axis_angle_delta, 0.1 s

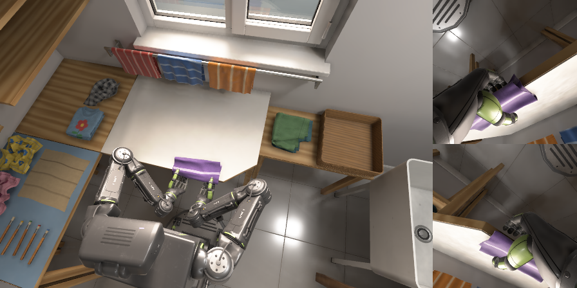R 362 -88 803, 100 1 -3, -3 1 -100, 64, tips 15 7 124, 21 87 126, 4 86 125, -12 87 122, -28 88 109. L 365 91 807, 100 -1 -4, 4 1 100, 64, tips 15 -7 125, 21 -86 125, 4 -86 125, -13 -87 122, -27 -88 110. Base. Camera 148 -242 1887, 36 16 -92, 25 -97 -7

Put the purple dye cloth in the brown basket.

right position: 0.0 0.0 0.3; gripper: 4.2; thumb: 0.0 1.2 0.0; index: 0.0 -1.1 0.0; middle: 0.0 -1.2 0.0; ring: 0.0 -1.2 0.0; little: 0.0 -1.3 0.0
left position: 0.1 0.0 0.1; rotation: 0.85 -0.52 -0.07 0.2; gripper: 4.3; thumb: 0.0 -1.0 0.0; index: 0.0 1.2 0.0; middle: 0.0 1.2 0.0; ring: 0.0 1.2 0.0; little: 0.0 1.0 0.0
base: 0.0 0.0 0.0
